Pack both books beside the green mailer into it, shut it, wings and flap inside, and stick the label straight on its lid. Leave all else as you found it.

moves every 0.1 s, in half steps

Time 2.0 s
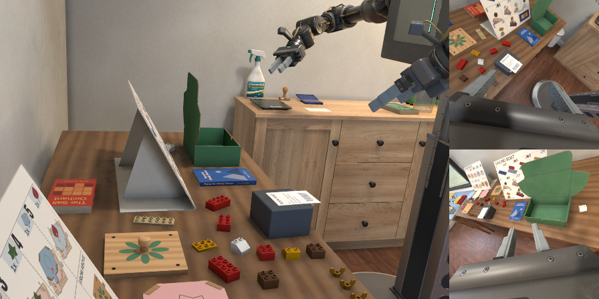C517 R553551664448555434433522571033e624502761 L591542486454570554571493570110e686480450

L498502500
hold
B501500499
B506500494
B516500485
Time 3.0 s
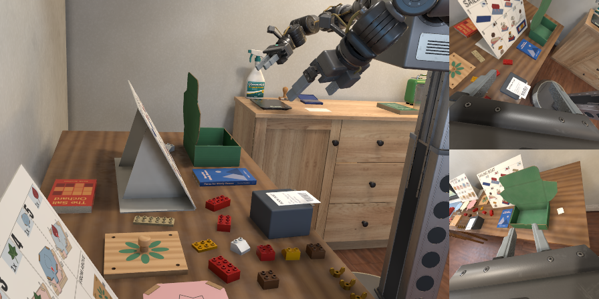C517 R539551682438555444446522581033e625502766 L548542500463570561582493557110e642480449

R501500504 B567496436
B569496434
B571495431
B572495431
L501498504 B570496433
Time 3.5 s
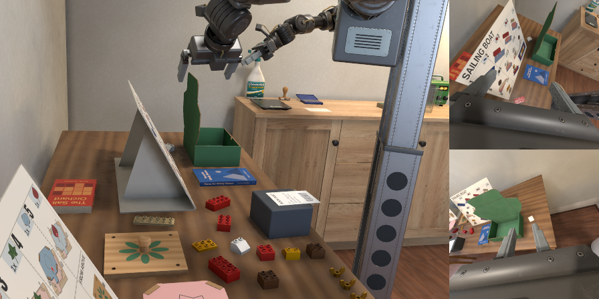C517 R525551713426555460467522592033e629501772 L488542534480570568593493535110e568480461

B564496440
B559497443
B551497450
R503498498 B543498459
L505498497 B534498468
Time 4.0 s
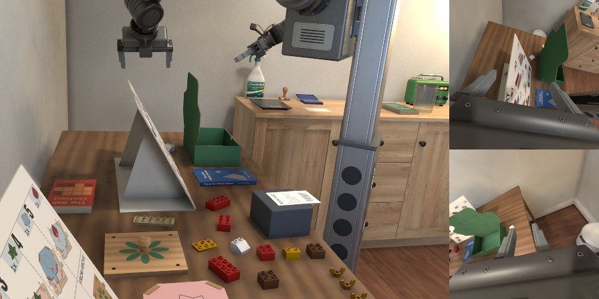C517 R518551737420555474484522596033e632501777 L450542568493570571598493517110e512480483

B524499479
B512499489
R504496495 L505498494
hold
hold
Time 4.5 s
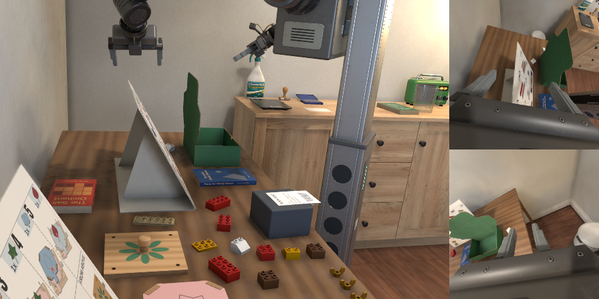C517 R518550740420555477487522597033e632502778 L445542573494570571599493515110e501480489

hold
hold
hold
hold
hold
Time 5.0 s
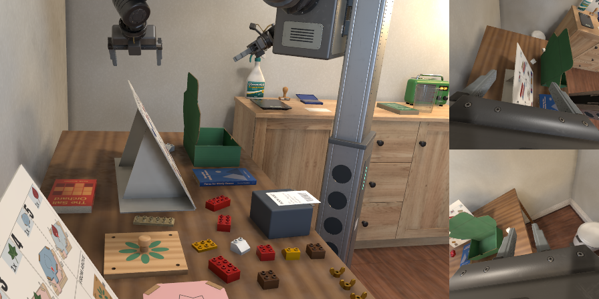C517 R518551741420555477487522597033e632502778 L445542574494570571599493515110e501480489

L490504463493498500500
L475512429486496501500
L466516406483496500500
L468516405483496500500
L469514404481496501500
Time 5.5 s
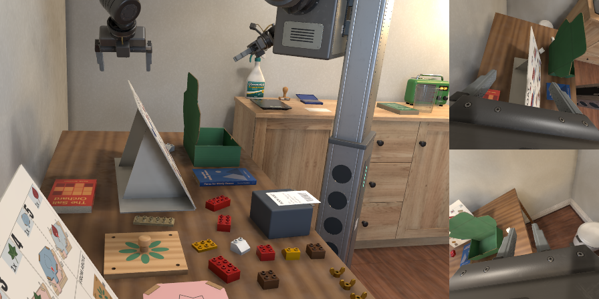C517 R518551741420555477487522597033e632502778 L439545556492577563598495518110e502478489

L469514404481496501500
L469514404480496500500
L468516405480496500500
L466516406481496501500
L468516409481496501500
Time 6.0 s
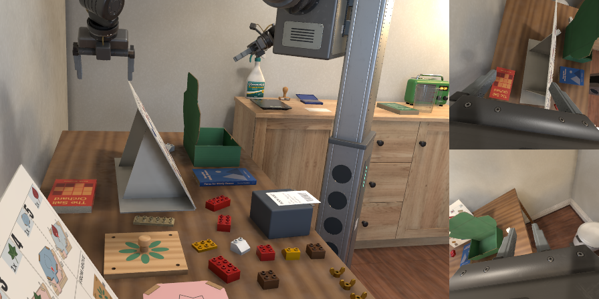C517 R518551741420555477487522597033e632502778 L432548536490585551598499521110e500480490

L480510438
hold
hold
hold
hold
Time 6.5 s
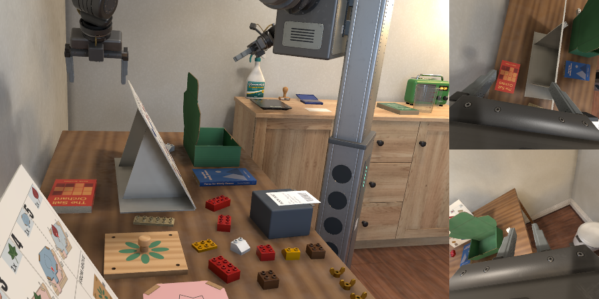C517 R518551741420555477487522597033e632502778 L429549528489588547597500522110e498484491

L500500500
hold
R500510500e500510500 L500510500e498512501
R500526500e500526500 L500526500e498528501
R500544500e500544500 L501544502e498544501
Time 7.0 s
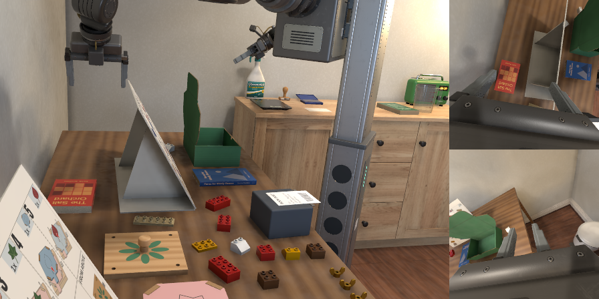C517 R518553741420555477487522597033e632504778 L429551528489588547598500522110e498486491

R500554500e500552500 L500554500e500550500
R500558500e500554500 L500558500e500552500
R500554500e500552500 L500554500e500552500
R500542500e500546500 L500542500e498550501
R501524502e500528500 L500522500e498532501
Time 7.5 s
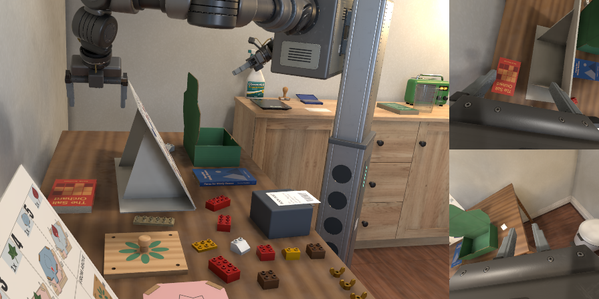C517 R518566741420555477487522597033e632516778 L429564528490588546597500522110e498498491

hold
hold
hold
hold
hold
L486532498497500500500
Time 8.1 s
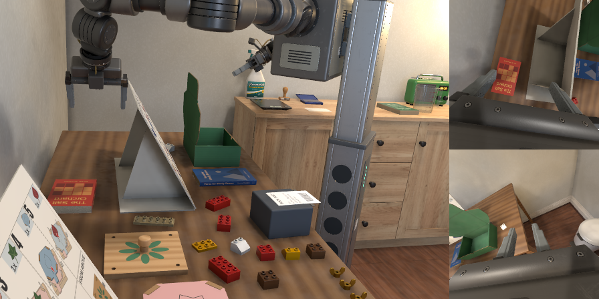C517 R518566741420555477487522597033e632517778 L429565528490588546597500522110e498500491

L472564496493502500500e468552524
L462588496493502500500e458556531
L459588495491502501500e459544532
L461586494491502501500e459540535
L462584496491502501500e455536540
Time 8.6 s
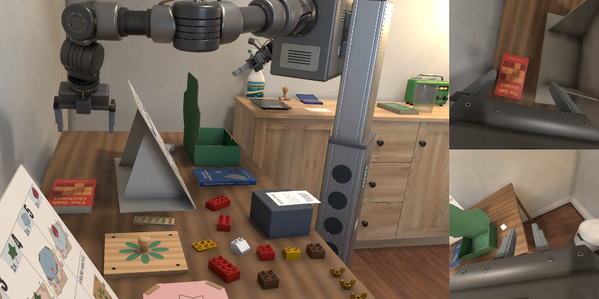C517 R518566741420555477487522597033e632517778 L421583527490590542598501521110e489511498

L462584496491500501500e456532542
L463580497491500501500e457528543
L475554496e472518530
L488524497496500501500
hold
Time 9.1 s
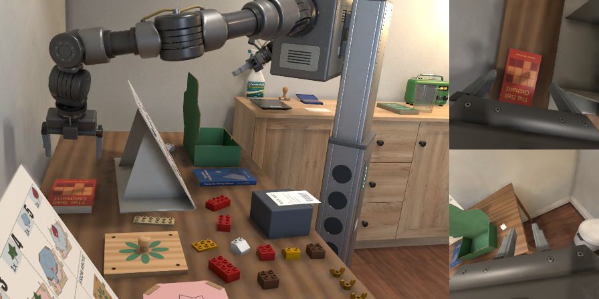C517 R518567741420555477487522597033e632517778 L414598526490592537598503520110e480517506

L502498499498500501500
hold
L500514497
L500538493500500503500e504506499
L502558489499500506500
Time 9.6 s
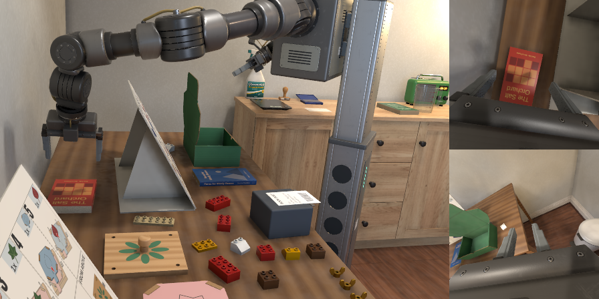C517 R518567741420555477487522597033e632517778 L415599525489593536598504520110e481518506

L502564486499500508500
L502566486499500508500
L502568486498500507500
L501562492
L501552494
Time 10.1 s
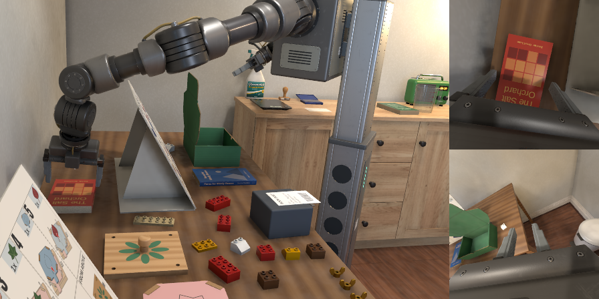C517 R518567741420555477487522597033e632517778 L415615522484592535598509519110e482524507

L499536498
L497520500
L494510499500500497500
L489506498501500494500
L486504498501500494500e463504544
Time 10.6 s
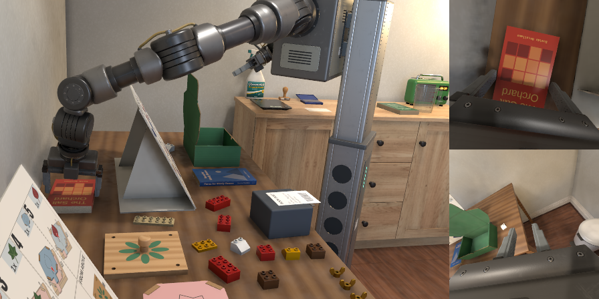C517 R518566741420555477487522597033e632517778 L415621522485592535598508519110e478528513

L487502499501500494500e471498538
L489504498
L492508499500498497500
L496518498501498494500
L498524497503498490500
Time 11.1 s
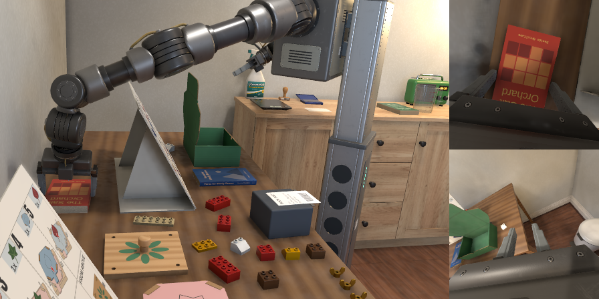C517 R518567741419555477487522597033e632517778 L412622521488592536598505520110e471529522

L496522498500500490500e468534575
R492500496 L494518502
hold
L501510502500500497500
hold
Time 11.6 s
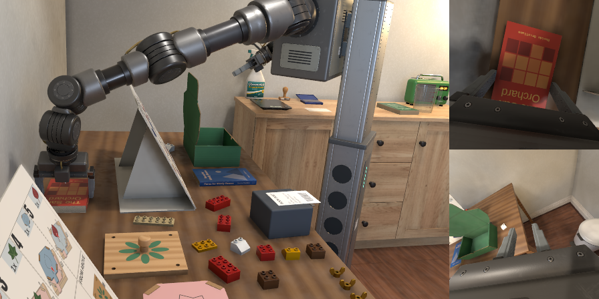C517 R518566741420555477487522597033e632518778 L411623521492593537598501520110e467533531

hold
hold
R494484512500500500494 L501508502499500498490
R490468524500500500489 L501506502500500500490
R486456535 L501500502500500500490
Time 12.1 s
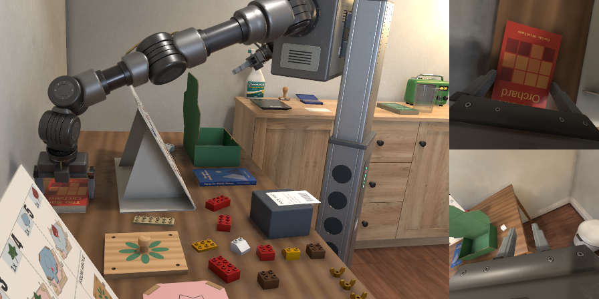C517 R517564743419555477487522597033e632516778 L411624521492593537598501520110e467533531

R486456535500500500483 L501490502e503482480
R488456534 L503462500e512454449
R490456534500500500495 L505430496e523424416
R492454536 L513404491e538408400
R492454536500500500496 L525396484e545412403
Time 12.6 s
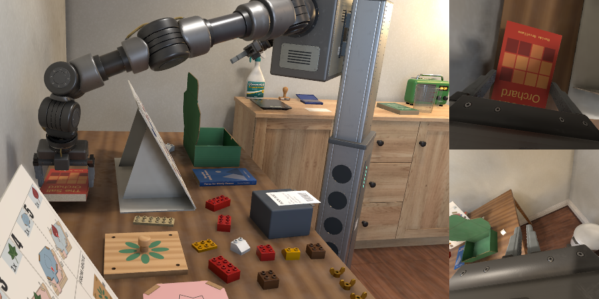C517 R514553751420555477487522597011e632512779 L412613520492593536598501520109e471521518

R489456535 L535394477
R488458534500500500495 L539396472
R488458534 L540398470
R488458534 L539404472
R494472522 L527436483
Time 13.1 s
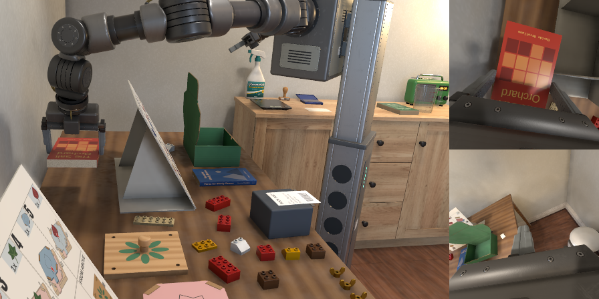C517 R512543760420555477487522597000e629511780 L420589514492593536598501520109e484505501

L512470493
hold
hold
hold
hold
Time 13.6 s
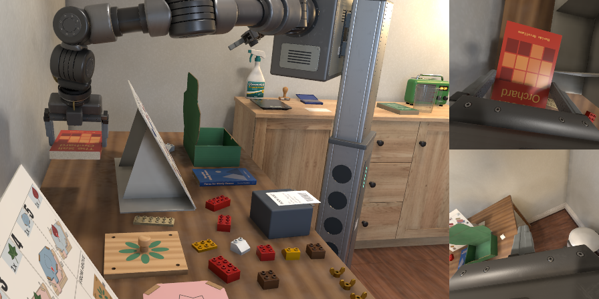C517 R511541761420555477487522597000e629511780 L422586513492593537598500520109e486504499

hold
L500498500 B500500504
B500500510
B501500519
B501500527
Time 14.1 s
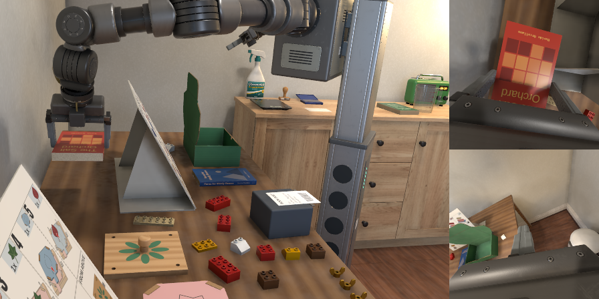C517 R508541759420555475485522596000e625511781 L425585509491593536598500522109e489504497

R497500499 L501500497 B500500536
L502500496 B500500544
R499498498 B500500549
B501500555
L502498499 B501500561
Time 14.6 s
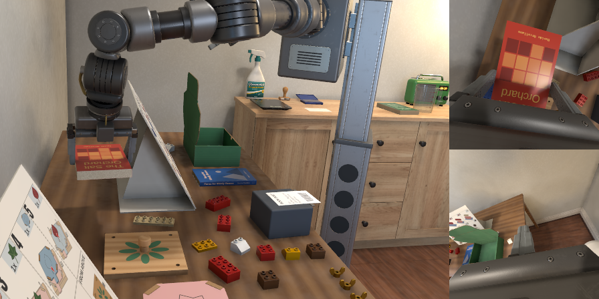C517 R487541744425555462469522593000e599511785 L445586484486593535593500537109e510504482

R500500500 B501500567
L502498499 B500500572
R501500497 B500500577
B501500579
L502498500 B501500582
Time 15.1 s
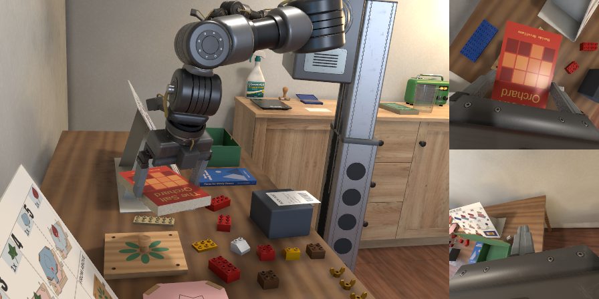C517 R459541713437555444446522582000e557512781 L487586451477593530580500560109e550504466

B501500586
B501500588
L502498500 B501500589
B501499588
R500498500 B501499588
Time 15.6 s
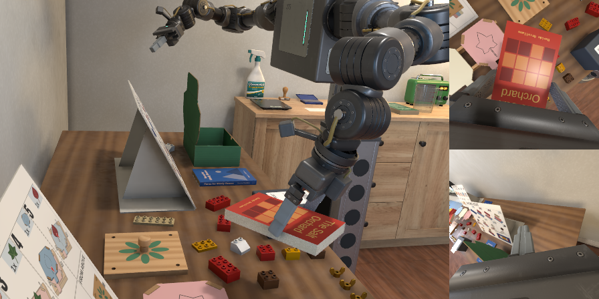C517 R438541668458555428424522561000e510512763 L545586427469593521557500582109e601504462

B501499586
B501499583
B502499580
B502499579
B501499575
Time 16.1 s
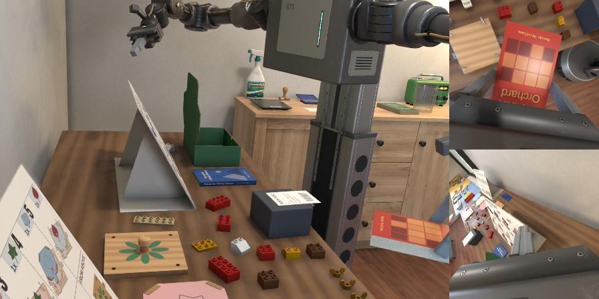C517 R432541621481555418409522536000e472512733 L605586422464593511531500595109e648504472

B501499569
R501500503 L499498502 B501499562
R500500504 B501499556
B501499550
B501499544
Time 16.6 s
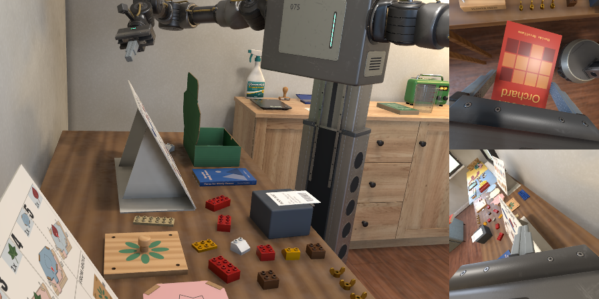C517 R436541586499555416404522515000e451512704 L649586431462593503509500600109e680504488

R500500503 L497498500 B501499536
B500499528
B500499520
R497500503 B501499512
L497496500 B500499504
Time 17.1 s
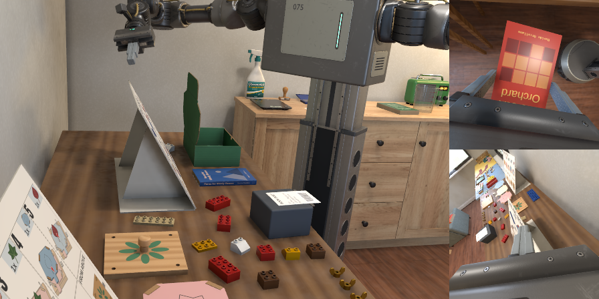C517 R441541572507555417403522506000e444511691 L667586437462593499500500600109e692504497

L496498499 B496499495
B487499482
B478499465
R503496511 L502494504 B469500447
R502496513 L497492506 B462502431
